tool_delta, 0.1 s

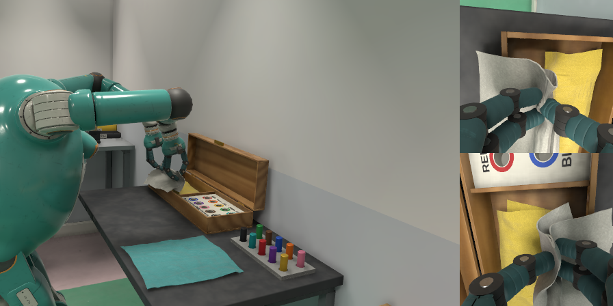R -161 397 1538, 26 95 16, -83 31 -46, 0, tips 0 9 140, 12 24 146, -12 23 146. L -260 406 1671, 22 97 11, 85 -25 47, 0, tips 0 12 142, 12 -3 142, -12 1 145. Base. Camera 508, 1 19 98, 100 -6 0

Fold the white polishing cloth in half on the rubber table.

R500483510504500500500t500512491i500484495m500483494 L500518509496500500500t500482491i500506496m500518490 B500500500
